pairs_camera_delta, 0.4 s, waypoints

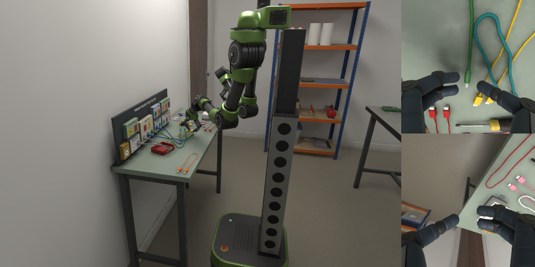R 208 -257 1953, -2 77 63, -95 18 -25, 27, tips 0 -22 130, 12 22 130, -12 21 131. L -59 -17 1774, -1 91 42, -91 -18 37, 26, tips 0 22 129, 12 -21 130, -12 -21 130. Base. Camera 1544, 0 -93 -37

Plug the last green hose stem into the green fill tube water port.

R: position x=-1 y=+1 z=-1 grip=-1 thumb thumb_x=+0 thumb_y=+0 thumb_z=+0 index index_x=+0 index_y=+1 index_z=+0 middle middle_x=+0 middle_y=+1 middle_z=+0 | L: position x=+0 y=+17 z=+12 rotation rx=-0.1 ry=-1.2 rz=-0.2 thumb thumb_x=+0 thumb_y=+0 thumb_z=+0 index index_x=+0 index_y=+0 index_z=+0 middle middle_x=+0 middle_y=+0 middle_z=+0 | base forward=+0 left=+0 turn_left=+0.0
